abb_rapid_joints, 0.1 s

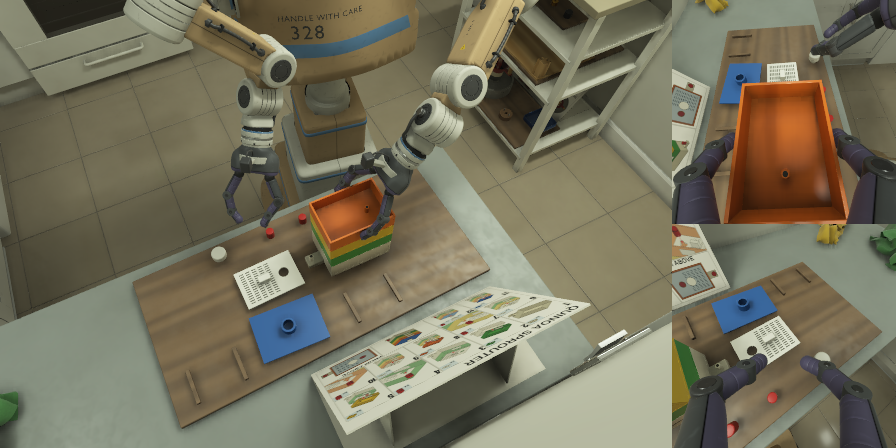R joints 128 10 -133 130 -73 -21 -42, 441 -273 144, 61 -30 -73, -43 -90 2, 35, tips 0 -26 146, 0 25 146. L joints 116 -2 -135 74 -3 27 -157, 490 -78 164, 11 -65 -75, -99 -16 0, 98, tips 0 58 146, 0 -57 147. Torso joints 509. Base. Camera 960 -238 988, -47 13 -87, 27 96 -1
T_ROB_R: MoveAbsJ [128.0,9.9,-133.5,129.7,-72.6,-21.2,-42.3], vmax, fine, tool0;
T_ROB_R: g_MoveTo 35.0;
T_ROB_R: Set_thumb [0.0,-26.2,145.8];
T_ROB_R: Set_index [0.0,25.4,146.0];
T_ROB_L: MoveAbsJ [115.7,-1.5,-135.1,73.7,-2.9,27.4,-156.6], vmax, fine, tool0;
T_ROB_L: g_MoveTo 98.1;
T_ROB_L: Set_thumb [0.0,57.7,146.3];
T_ROB_L: Set_index [0.0,-57.0,147.0];
Set_torso [508.6];
Set_base [0.0,0.0,0.0];

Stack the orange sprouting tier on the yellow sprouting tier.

T_ROB_R: MoveAbsJ [127.5,10.4,-134.2,134.0,-72.5,-27.0,-43.7], vmax, fine, tool0;
T_ROB_R: g_MoveTo 35.3;
T_ROB_R: Set_thumb [0.0,-26.4,145.8];
T_ROB_R: Set_index [0.0,25.7,146.0];
T_ROB_L: MoveAbsJ [115.7,-1.8,-135.2,73.5,-3.1,27.5,-156.6], vmax, fine, tool0;
T_ROB_L: g_MoveTo 112.2;
T_ROB_L: Set_thumb [0.0,67.7,145.3];
T_ROB_L: Set_index [0.0,-66.0,147.0];
Set_base [0.1,0.2,0.0];
